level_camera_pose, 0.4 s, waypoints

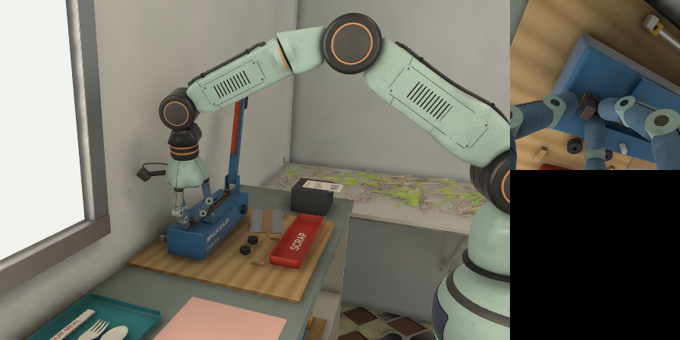R -136 356 877, 4 99 15, 31 -16 94, 16, tips 0 -25 146, 10 6 146, -10 6 146. Base. Camera 456, 1 27 96, 100 -3 0
R466589469504599515531484594016t500500500i500500500m500500500 B500500500

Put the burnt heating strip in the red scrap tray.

R466589469504599515531484594004t500507500i494497500m505497500
